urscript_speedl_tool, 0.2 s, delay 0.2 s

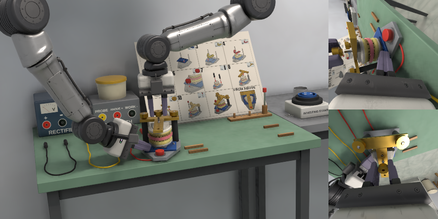R -40 365 1340, 1 100 0, 100 -1 6, 24. L -85 455 1312, 77 48 43, -41 88 -24, 0. Base. Camera 1337, -2 26 96, 100 6 0

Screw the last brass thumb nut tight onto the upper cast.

speedl(in_tool([0.001, 0.001, 0.026, 0.00, 0.00, 0.00]), a=5) # right
rq_move(214) # right
speedl(in_tool([0.000, 0.000, 0.000, 0.00, 0.00, 0.00]), a=5) # left
rq_move(255) # left
set_base([0.000, 0.000, 0.00])
